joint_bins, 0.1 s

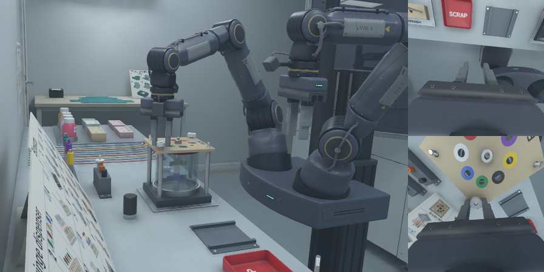R joints -37 45 -13 71 -9 75 153, 512 1 193, -1 0 -100, -84 55 0, 27. L joints -43 -15 -40 105 -30 88 5, 309 341 280, 0 0 -100, 0 -100 0, 34. Torso joints 526. Base. Camera 838 1057 432, -39 -90 -19, -92 39 5

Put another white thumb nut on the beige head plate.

128 128 128 128 128 128 128 97 128 128 128 128 128 128 128 78 128 128 128 128
